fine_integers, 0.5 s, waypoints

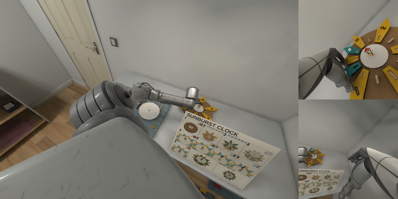R 449 2 1464, 0 0 -100, 100 0 0, 104, tips 9 -10 133, 25 112 135, 7 113 135, -11 113 131. L 674 394 892, -9 12 -99, -91 -41 4, 18, tips 16 -26 122, 18 -73 123, 7 -48 69, -11 -46 61. Base. Head 59 50. Camera 97 68 1619, 33 55 -76, 85 -52 0
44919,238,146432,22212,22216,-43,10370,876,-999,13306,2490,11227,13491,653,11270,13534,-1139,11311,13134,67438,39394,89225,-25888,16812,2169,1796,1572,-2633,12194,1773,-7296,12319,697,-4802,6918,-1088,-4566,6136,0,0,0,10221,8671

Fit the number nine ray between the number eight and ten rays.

44925,243,146430,22211,22217,-30,10370,876,-993,13308,2491,11221,13493,655,11266,13535,-1140,11305,13136,67442,39433,88335,-25881,16807,2180,252,1560,-3071,12119,1843,-6830,12162,700,-4804,6910,-1085,-4521,6175,-4,1,1,10217,8671
